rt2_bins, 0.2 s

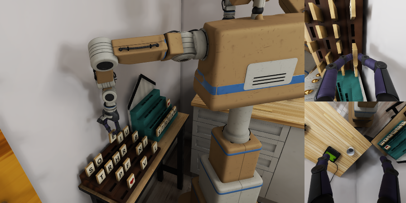R 396 -101 1304, 0 0 -100, 0 100 0, 126, tips 0 -74 146, 0 74 147. L 145 616 989, 8 11 -99, 61 78 14, 7, tips 0 12 146, 0 -11 146. Base. Camera -705 515 1646, 85 -12 -51, -18 -98 -6

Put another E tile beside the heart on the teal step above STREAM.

0 128 128 128 128 128 128 0 128 128 128 128 128 128 134 111 140 128 128 128 255 128 128 128 128 128 128 128 128 128
